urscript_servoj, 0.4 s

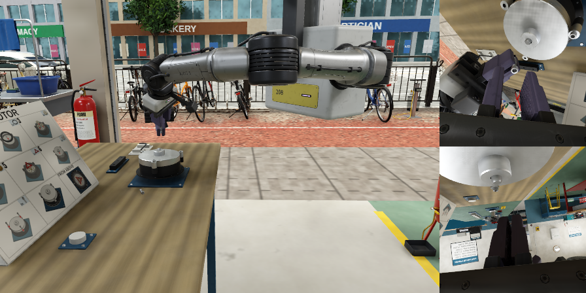R joints 82 62 -93 118 100 -35 -24, 490 -173 162, 26 72 -65, -94 34 0, 3. L joints 95 9 -97 83 119 -58 0, 503 -133 208, -20 -54 -82, 86 30 -41, 24. Torso joints 333. Base. Camera 886 799 399, -52 -81 -27, -84 54 -1
servoj([1.4226, 1.0781, -1.6218, 2.0555, 1.7410, -0.6126, -0.4175]) # right
rq_move(246) # right
servoj([1.6497, 0.1561, -1.6878, 1.4429, 2.0815, -1.0049, 0.0052]) # left
rq_move(190) # left
set_torso([0.333])
set_base([0.000, 0.000, 0.0000])

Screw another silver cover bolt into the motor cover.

servoj([1.4226, 1.0792, -1.6220, 2.0561, 1.7406, -0.6133, -0.4174]) # right
rq_move(254) # right
servoj([1.6386, 0.1456, -1.6922, 1.4358, 2.0714, -0.9952, 0.0036]) # left
rq_move(198) # left
set_base([0.000, 0.000, -0.0003])
